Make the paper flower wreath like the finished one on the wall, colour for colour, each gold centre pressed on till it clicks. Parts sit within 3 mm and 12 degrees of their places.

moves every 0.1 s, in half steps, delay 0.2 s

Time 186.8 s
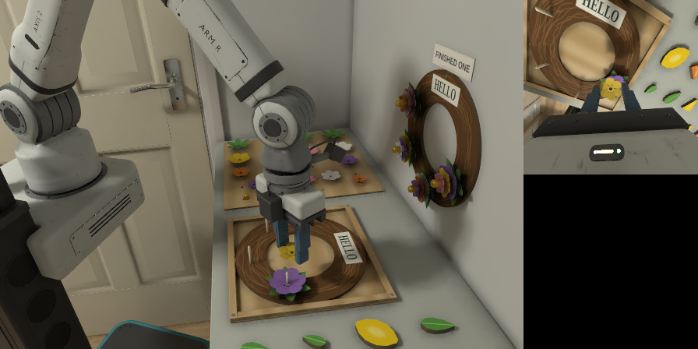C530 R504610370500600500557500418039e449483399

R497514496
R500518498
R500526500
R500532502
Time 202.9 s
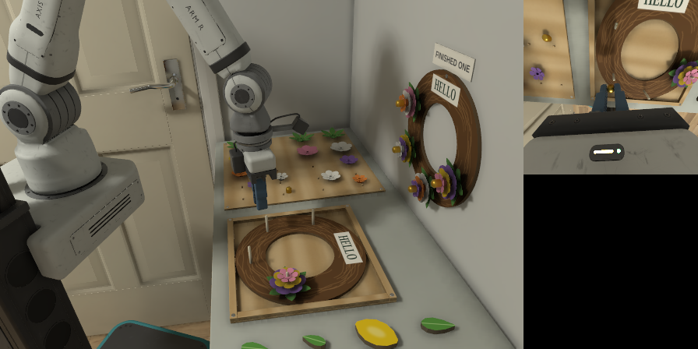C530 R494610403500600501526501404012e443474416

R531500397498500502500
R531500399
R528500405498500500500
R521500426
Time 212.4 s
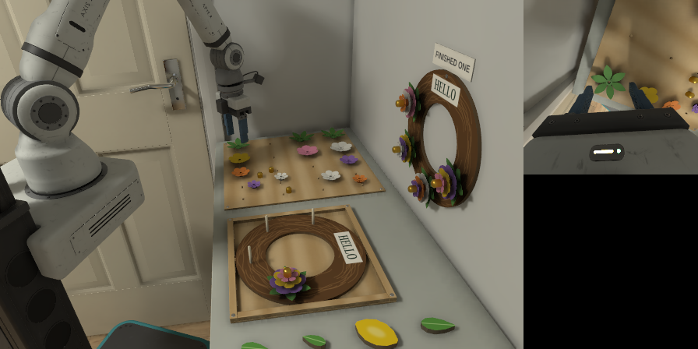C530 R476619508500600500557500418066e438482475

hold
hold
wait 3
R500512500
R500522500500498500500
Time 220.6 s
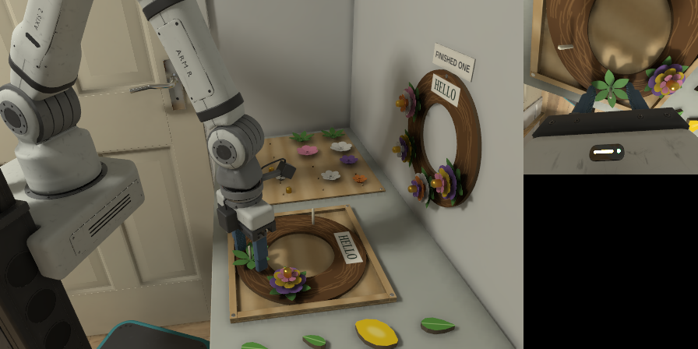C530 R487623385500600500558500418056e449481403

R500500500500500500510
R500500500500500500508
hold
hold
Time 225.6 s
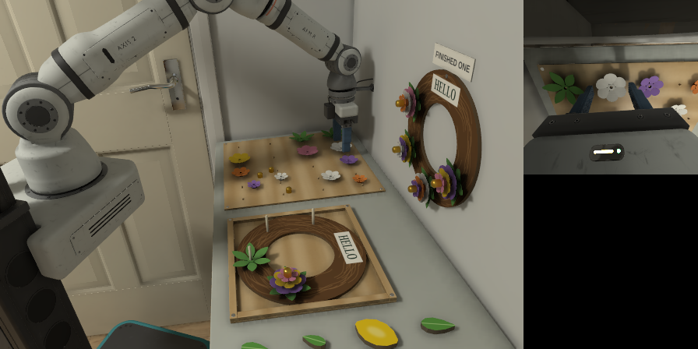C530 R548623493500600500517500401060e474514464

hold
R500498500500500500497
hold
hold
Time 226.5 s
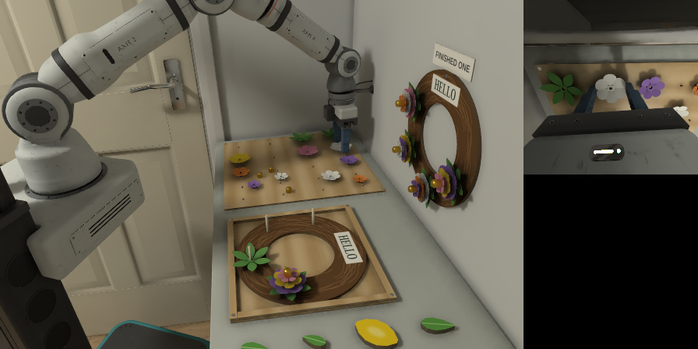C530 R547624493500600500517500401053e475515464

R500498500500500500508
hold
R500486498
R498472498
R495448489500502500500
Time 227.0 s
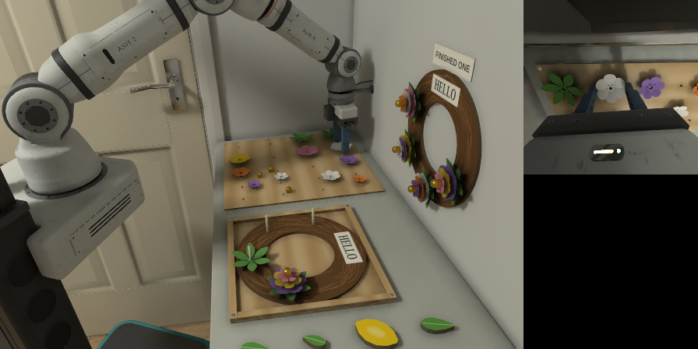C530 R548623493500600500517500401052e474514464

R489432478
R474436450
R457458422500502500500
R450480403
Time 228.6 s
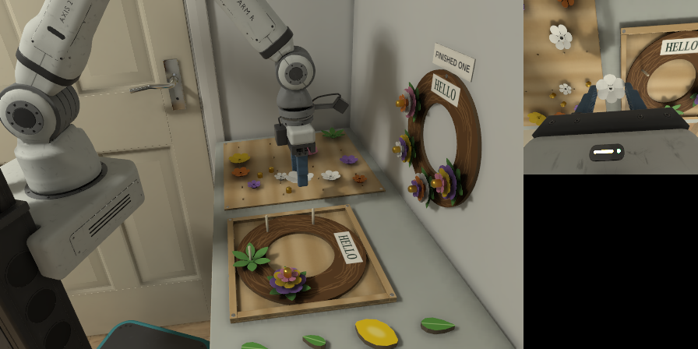C530 R511609424500600500512500401051e451478427

R448500399
R448498401498502500500
R449500405
R461500427
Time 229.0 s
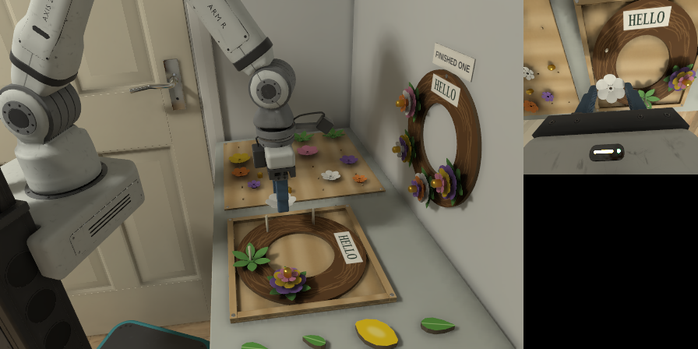C530 R500608403500600501510501401051e445475417

R474500450
R485500472
R490500483
R495500489500502500500
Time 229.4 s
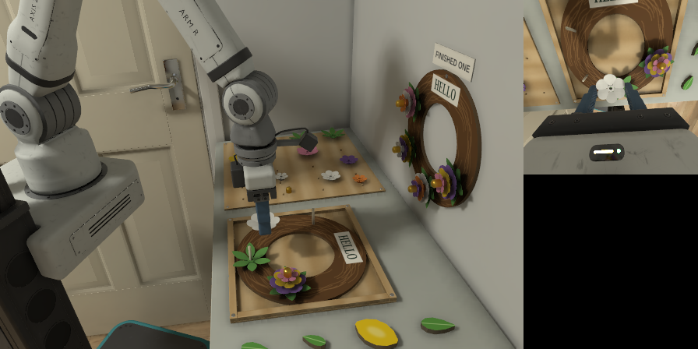C530 R493609391500600500510500401051e442474411

hold
hold
hold
hold
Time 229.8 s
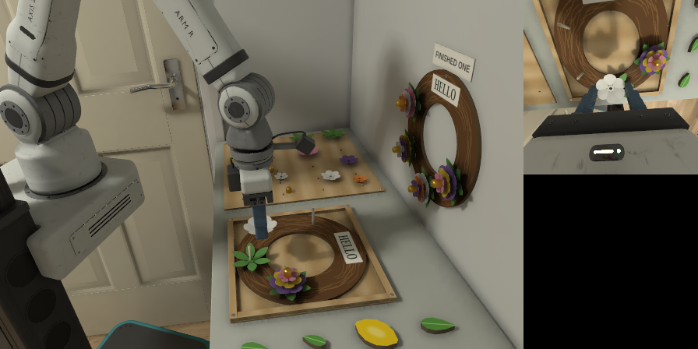C530 R492609390500600500509500400051e442474410

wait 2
R489502491
R480504481
R475506477
R476508479
R483510488
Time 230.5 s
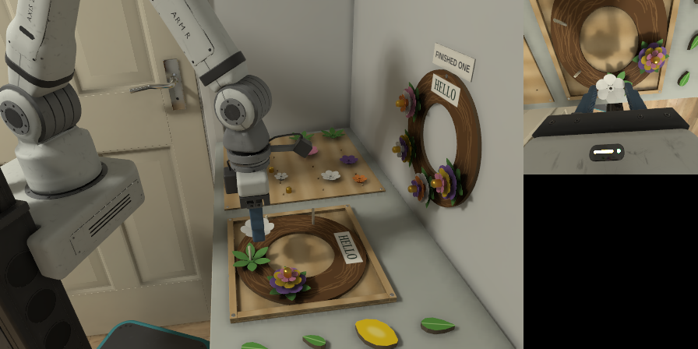C530 R490609387500600500509500400051e441474408

R493510493
R498516498
R500522500
R500532500
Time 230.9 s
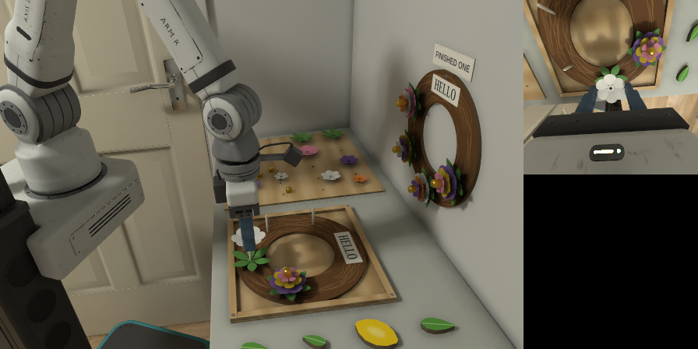C530 R487611385500600500509500400051e441475406

R500540500
R500534500
R500522500
R500510500
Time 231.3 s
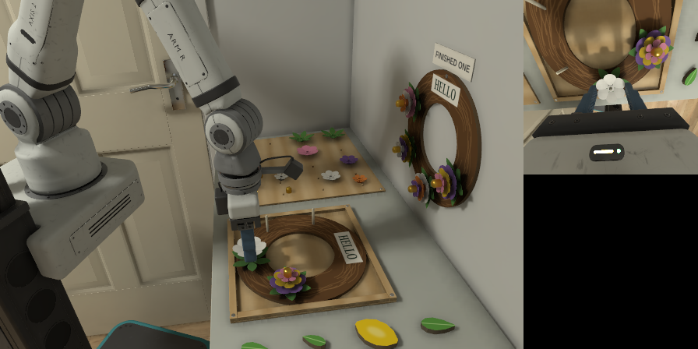C530 R487619385500600500509500400051e446479404

hold
hold
hold
R500500502500500500510
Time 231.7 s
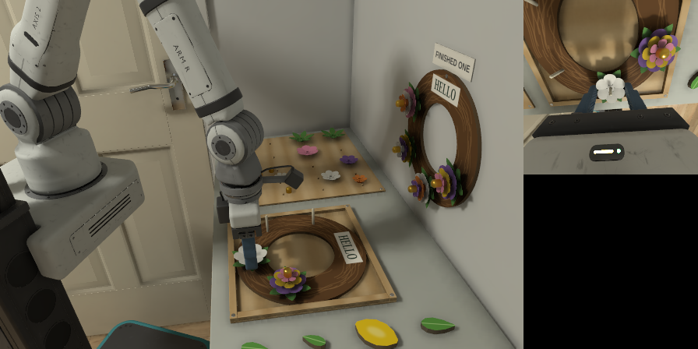C530 R487621385500600500509500400051e447480404

hold
hold
hold
hold
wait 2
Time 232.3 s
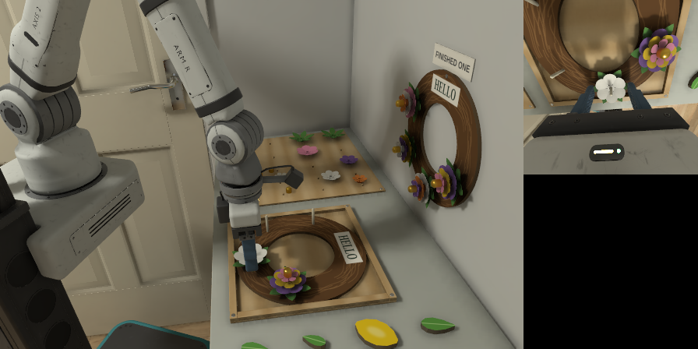C530 R487621385500600500509500400061e447480404

hold
R500476500
R499454506
R495450538
R493462574500500500489
R490478597500498500500
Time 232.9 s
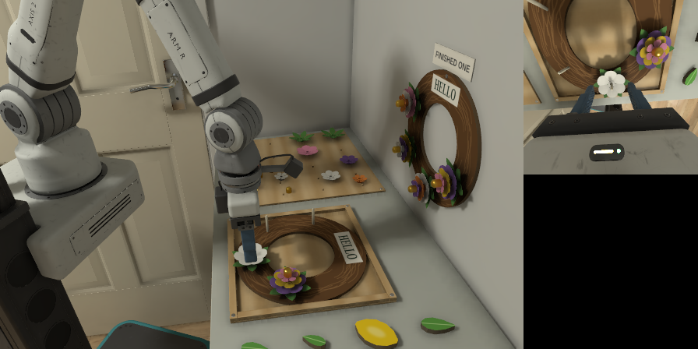C530 R487614388500600500509500400061e442475408

R489492607
R488500611500498500500
R490500612500496500500
R488500613502496500500
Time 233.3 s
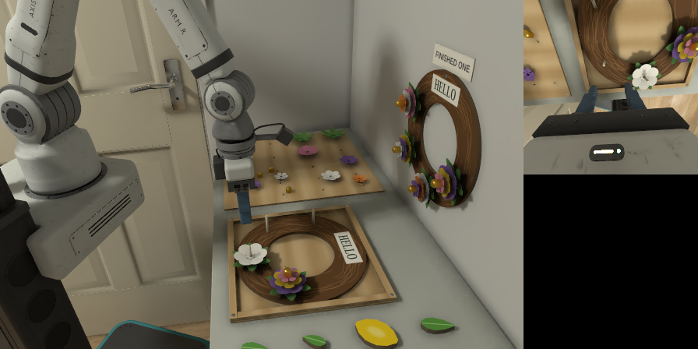C530 R484611410500600499510499401050e439471420

R488500613
R490500612502498500500
R490500612502496500500
R490502614502496500500
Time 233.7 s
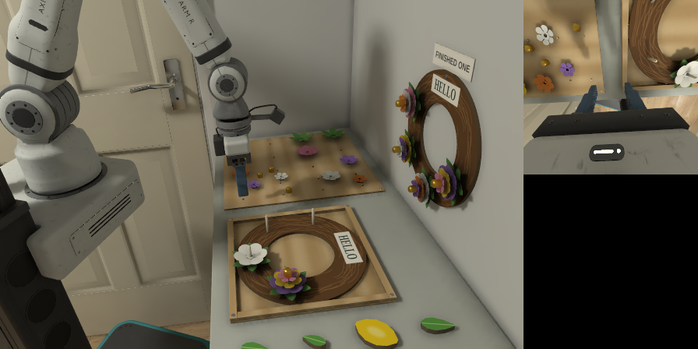C530 R482611433500600499512499401050e438470432

R490506614
R491516608502498500500
R492526598502496500500
R493532572
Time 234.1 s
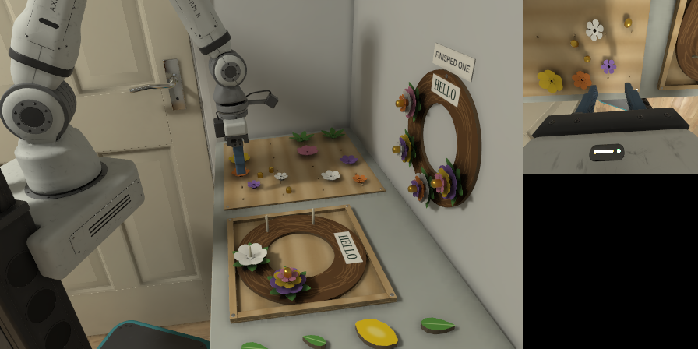C530 R480612456500600499514499401050e438471445

R497530544
R499524520
R501518508
R500510504
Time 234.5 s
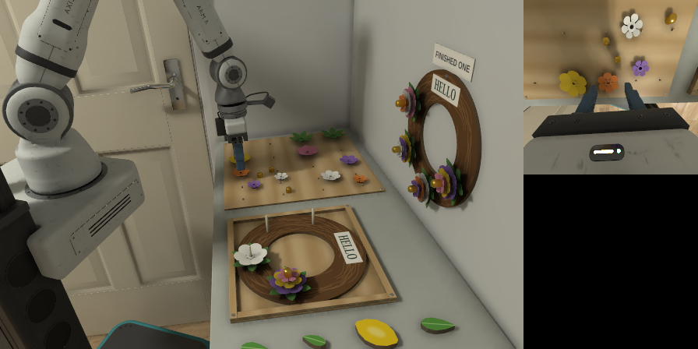C530 R479618467500600500516500401050e442475452

hold
hold
hold
hold
hold
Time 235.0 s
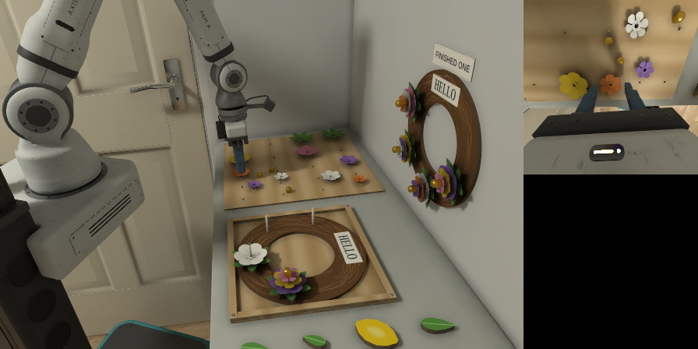C530 R479620468500600500516500401050e443476453

hold
R500510500
R500522500500498500500
R500522500
R500514500500500500497
R500508500500500500496
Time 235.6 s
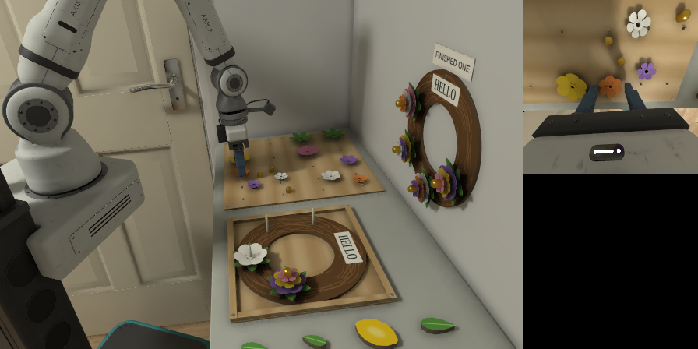C530 R479623468500600500517500401050e446478454

R500508500
hold
R500500500500500500497
hold
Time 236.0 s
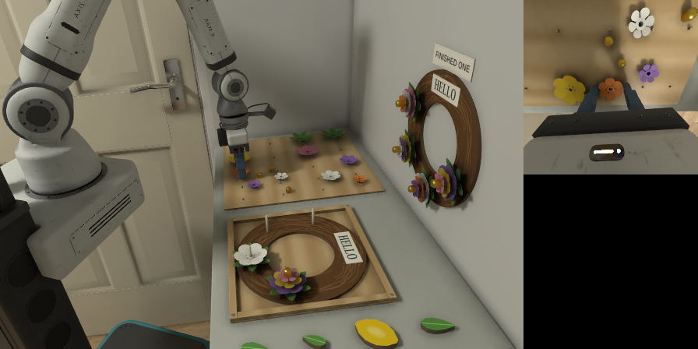C530 R479625468500600500517500401046e447479455

R500500500500500500497
hold
hold
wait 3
R500500500500500500497
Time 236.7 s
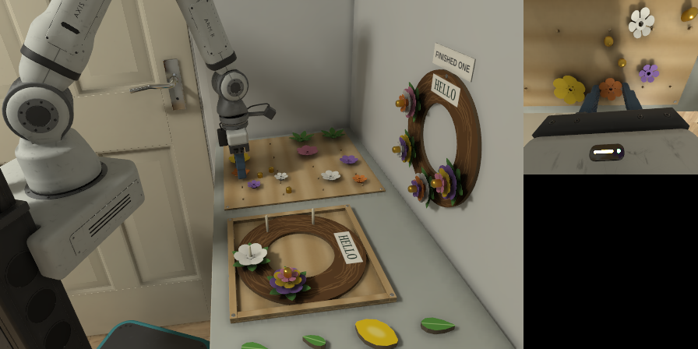C530 R479624468500600500517500401040e447479455

R500500500500500500496
R500500500500500500509
hold
R500500500500500500497
R500500500500500500496
R500500500500500500509
R500500500500500500509
R500500500500500500509
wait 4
R500486500
R500468498500502500500
R501446488500508500500
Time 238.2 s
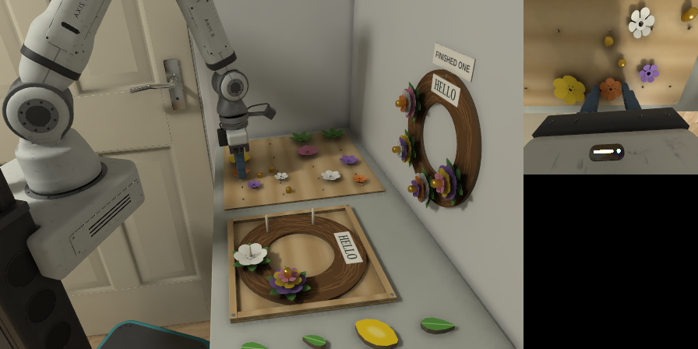C530 R479624468500600500517500401039e447478454

R503432472500514500500
R509440443500518500500
R515460413500522500500
R519480396500522500500
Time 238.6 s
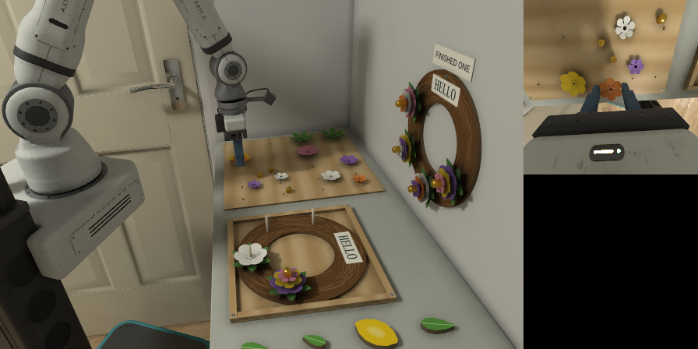C530 R480611462500600500508500400039e437471447

R520494390498522500500
R520500388498522500500
R522502388498522500500
R520502388498522500500
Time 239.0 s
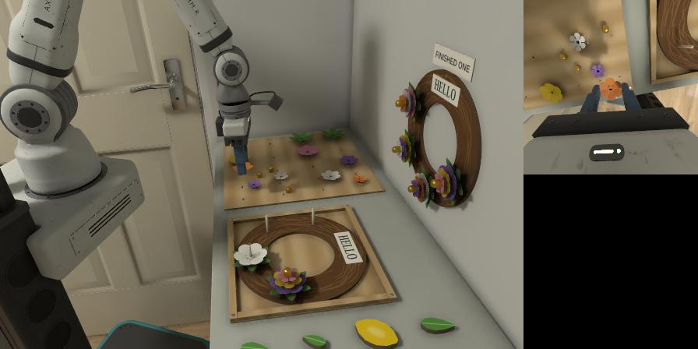C530 R484609439500600501491501400039e437469435

R520500388498522500500
R520500388498522500500
R520500388498522500500
R520502390498522500500
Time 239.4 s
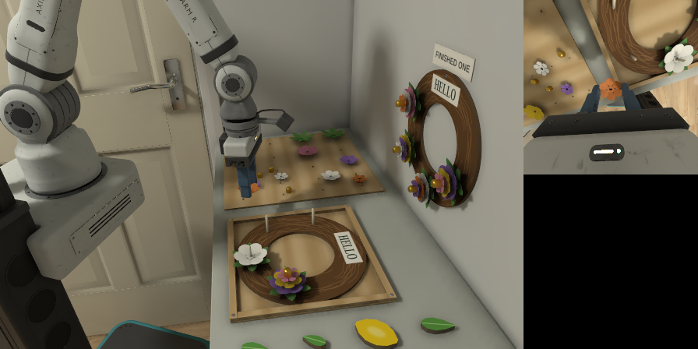C530 R488609416500600501475501403039e439471423

R519502398498520500500
R516500419498516500500
R511500447498510500500
R506500468500506500500
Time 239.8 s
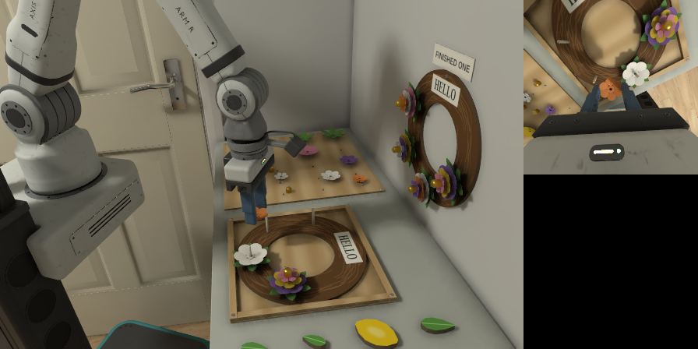C530 R491609395500600500461500408039e441473413

R504500482500504500500
R503502490
hold
R500500500
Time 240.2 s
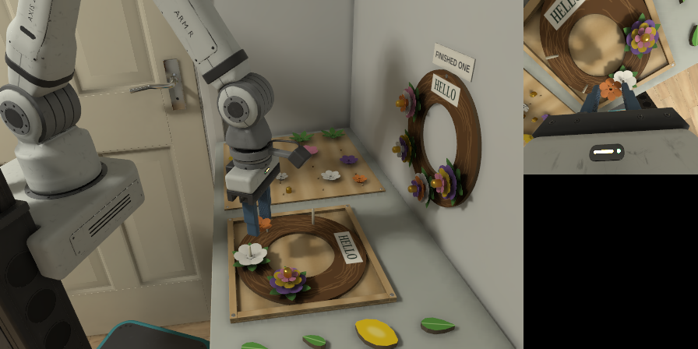C530 R492609390500600500458500409039e442474410

hold
hold
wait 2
R491502491
R480504479
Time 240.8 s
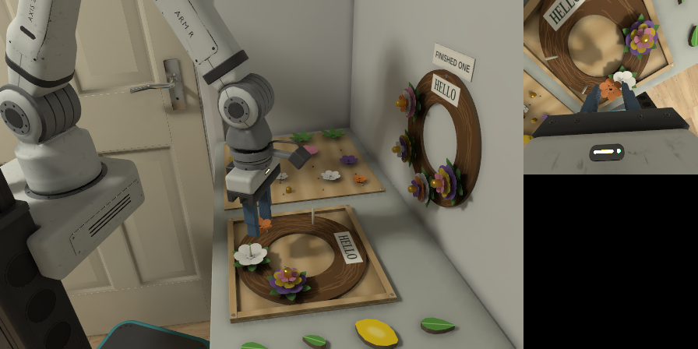C530 R492609390500600500458500409039e442474410

R477506475
R479508477
R486510486
R493512491
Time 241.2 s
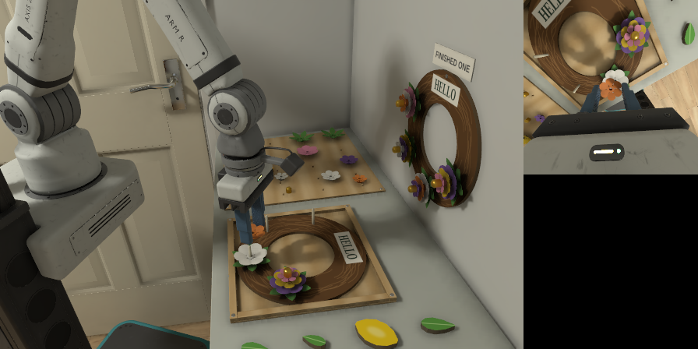C530 R488610386500600500458500409039e441474408

R499514496
R500518500
R500526502
R500532502
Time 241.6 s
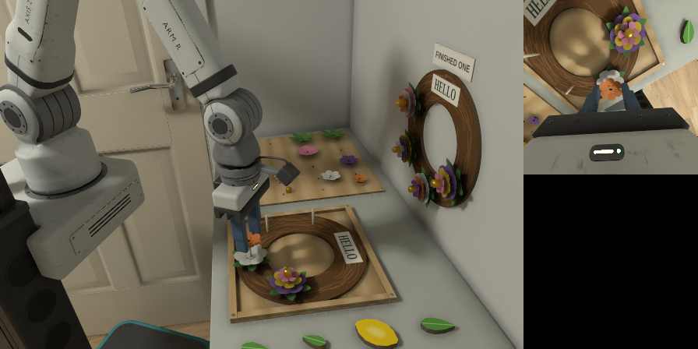C530 R487613384500600500458500409039e442476406

R500526500
R500516500
R500508500
hold
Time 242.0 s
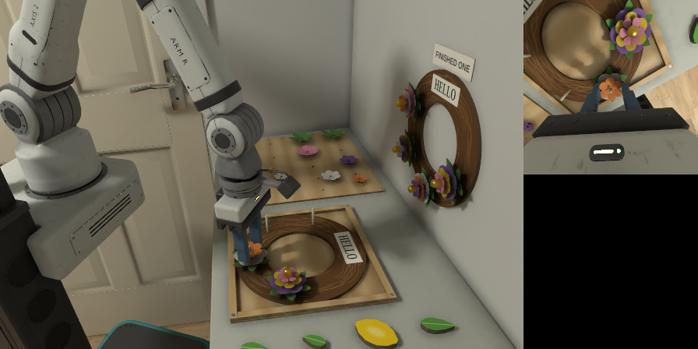C530 R487619385500600500458500409039e446479404

hold
hold
R500500500500500500510
R500500500500500500509
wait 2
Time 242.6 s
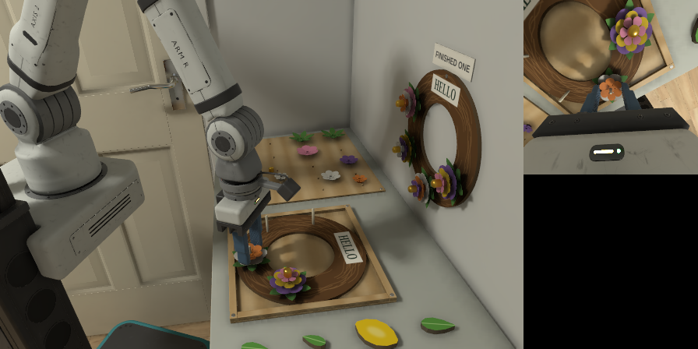C530 R487619385500600500458500409044e446479404

hold
hold
R500478500
R499458506
R499456540
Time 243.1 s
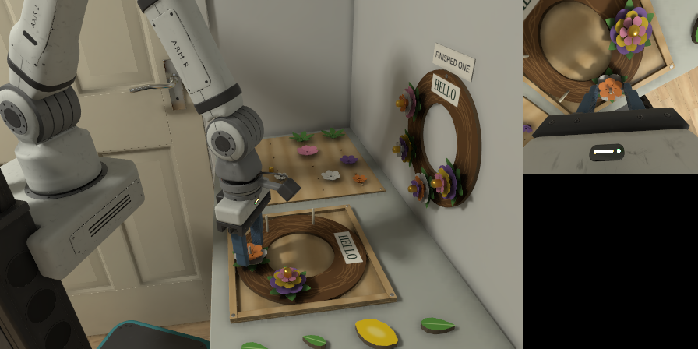C530 R487618385500600500458500409048e445478405

R500472577500500500491
R502486597
R499496603500502500500
R499498605
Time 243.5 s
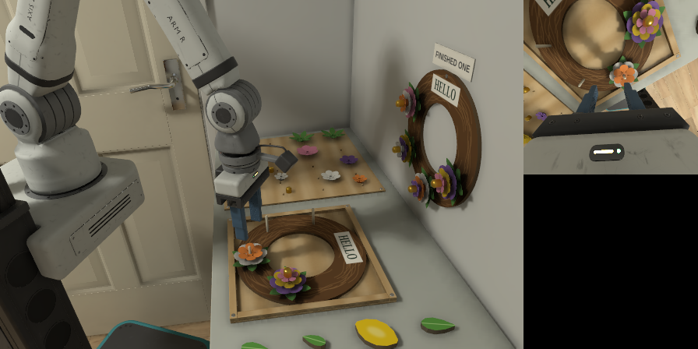C530 R487611398500600500458500409040e441473414

R499500607502504500500
R501500605
R501500605502502500500
R501502605502502500500
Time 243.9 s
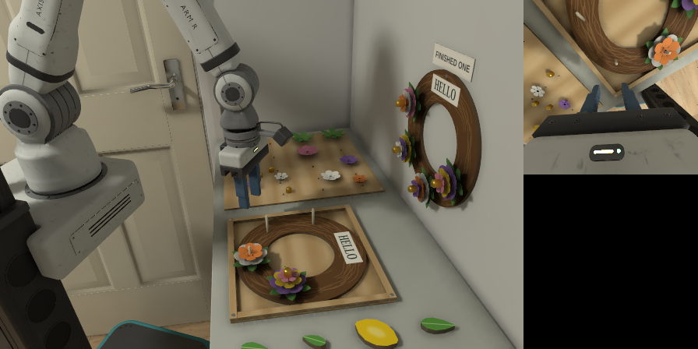C530 R487611420500600500456500410039e441471425

R501506605
R500516599500502500500
R501526591500504500500
R502532567
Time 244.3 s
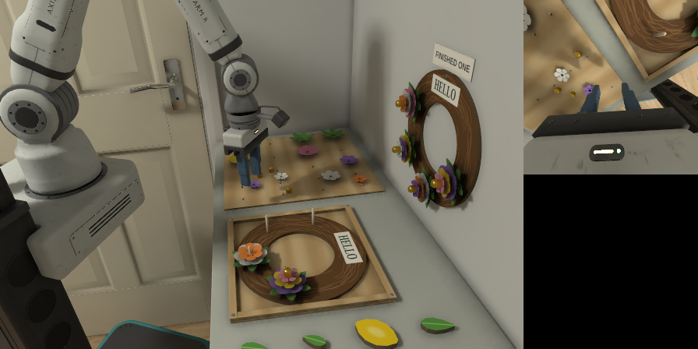C530 R487612442500600499455499411039e442472437

R501530538
R500522516
R501514508
R500508504
